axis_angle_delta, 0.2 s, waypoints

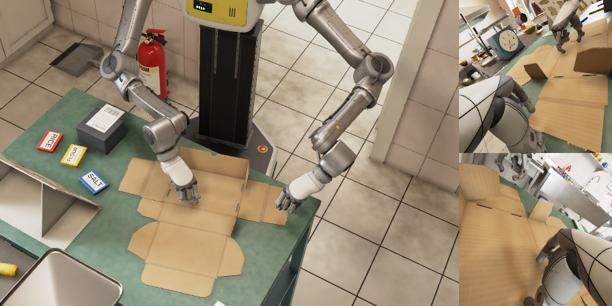R 691 85 831, 2 3 -100, 57 82 4, 41, tips 13 10 124, 16 88 129, 6 47 80, -11 44 71. L 651 406 861, 1 -15 -99, -75 66 -10, 23, tips 15 -24 122, 17 -78 123, 6 -47 80, -11 -43 71. Base. Camera 1778 466 2362, -64 -15 -75, -28 96 5

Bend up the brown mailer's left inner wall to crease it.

right position: -0.5 -0.4 -2.3; rotation: -0.72 0.69 0.10 2.6; gripper: 4.6; thumb: -0.1 -0.6 0.1; index: 0.3 -0.2 0.2; middle: 0.0 0.0 0.0; ring: 0.0 0.0 0.0
left position: 0.2 -0.3 -2.5; rotation: 0.83 -0.50 0.26 0.6; gripper: 2.2; thumb: 0.0 0.0 0.0; index: 0.0 0.1 0.0; middle: 0.0 0.0 0.0; ring: 0.0 0.0 0.0
base: 0.0 0.0 0.0
